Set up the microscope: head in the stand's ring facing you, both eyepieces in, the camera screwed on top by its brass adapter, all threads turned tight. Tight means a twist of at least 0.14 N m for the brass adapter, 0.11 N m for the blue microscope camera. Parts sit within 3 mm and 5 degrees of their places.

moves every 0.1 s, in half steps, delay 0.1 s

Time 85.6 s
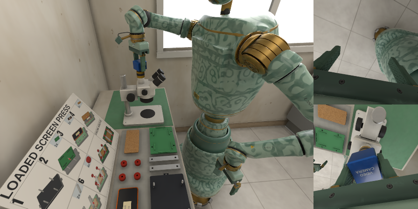C535 R475569430500600500454500589051e477520502 L576680350501600500474500597110e631583334

R500502500499620498500
R500502500499618498500
R501502502500614500500
R501502502500588500500
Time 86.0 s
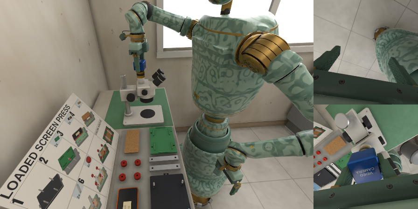C535 R475570430500600499538501593051e480511503 L576680350501600500474500597110e631583334

R501502502500556500500
R501502502500542500500
R501502502502540499500
R501502502502538499500
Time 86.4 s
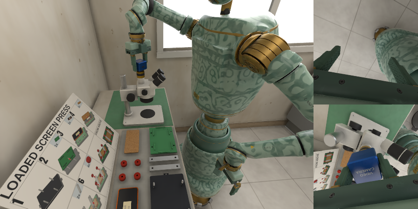C535 R475570430500600499578501562051e482505502 L576680350501600500474500597110e631583334

R501502502500544500500
R502502501499570498500e516468489
R502502501499600498500
R502502501501616498500
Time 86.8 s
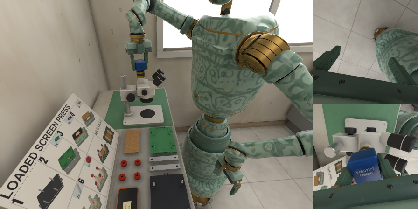C535 R475570430500600499596500528051e485500501 L576680350501600500474500597110e631583334

R502502501501618498500e520466484
R502502501501618498500e514478490
R502502501499618498500e503494497
R502502501499620498500e500500500
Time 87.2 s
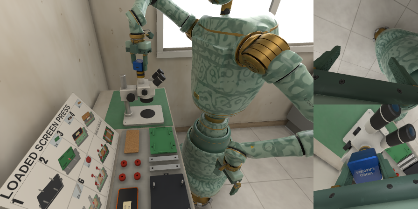C535 R475570430500600500584500445050e489493498 L576680350501600500474500597110e631583334

R502502501499620498500e496506501
R502502501499620498500e498504499
R502502501499620498500e499502502
R502500501499618498500e497504503
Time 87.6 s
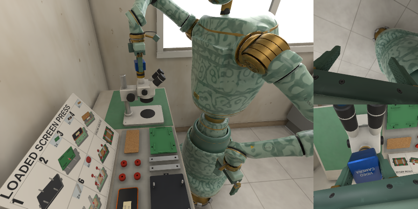C535 R475570430500600500500500400050e489492498 L576680350501600500474500597110e631583334

R502498501499612498500e504494501
R502498501500570500500
R502498499500528500500
hold
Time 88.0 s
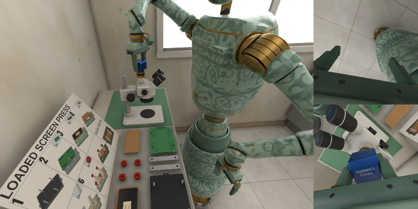C535 R475570430500600500440500420050e490491497 L576680350501600500474500597110e631583334

hold
hold
hold
R502496501500494500532
R502496501500480500500
